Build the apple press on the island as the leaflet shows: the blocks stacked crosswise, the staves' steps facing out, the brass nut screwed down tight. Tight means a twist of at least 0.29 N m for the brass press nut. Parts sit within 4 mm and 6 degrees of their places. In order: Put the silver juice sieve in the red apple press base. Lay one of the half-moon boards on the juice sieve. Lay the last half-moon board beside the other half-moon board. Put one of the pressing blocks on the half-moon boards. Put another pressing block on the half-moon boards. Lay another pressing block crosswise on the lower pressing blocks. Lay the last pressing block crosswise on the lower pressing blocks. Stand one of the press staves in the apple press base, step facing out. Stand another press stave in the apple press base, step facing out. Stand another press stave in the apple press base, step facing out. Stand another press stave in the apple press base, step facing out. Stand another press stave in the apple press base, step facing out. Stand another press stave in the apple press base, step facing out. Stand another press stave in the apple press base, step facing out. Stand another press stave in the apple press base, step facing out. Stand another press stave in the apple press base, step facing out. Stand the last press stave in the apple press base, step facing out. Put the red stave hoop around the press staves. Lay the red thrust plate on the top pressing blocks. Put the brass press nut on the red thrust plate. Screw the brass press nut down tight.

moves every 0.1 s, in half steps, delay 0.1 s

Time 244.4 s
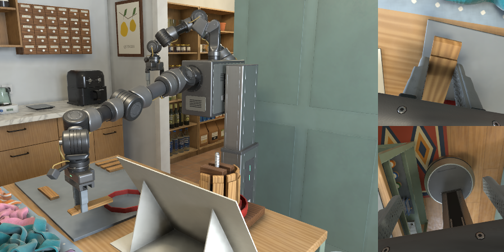C513 R449548736500600500557501582110e510456748 L416620484500600499433500574033e439551547

R498450498e518446519 L493454483e493446504
R498456498e516448521 L491462484e495450503
R497456496e515448522 L490460482e495450503
R497456496e515448522 L490460482e495450503
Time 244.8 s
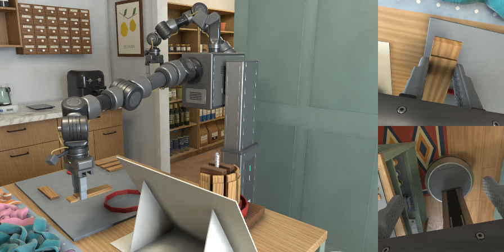C513 R449537736500600500557501582110e510446748 L416609484500600499433500574033e439542547

R498456498e515448522 L491460484e493450504
R498456498e516448521 L491460484e493450504
R498456498e516448521 L490460482e493450504
R498456498e516448521 L490460482e495450503
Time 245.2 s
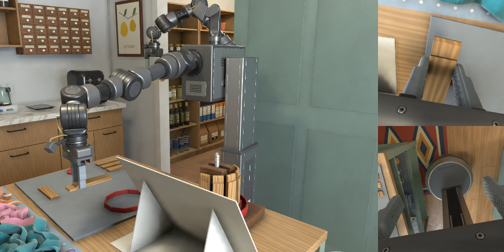C513 R449528736500600500557500582110e510437748 L416600484500600499433500574033e439533547

R498454498e517448523 L490460482e493448504
R498456498e517448523 L490460482e493450504
R498456498e515448524 L490460482e493450504
R498462498e513450524 L490466482e495452503
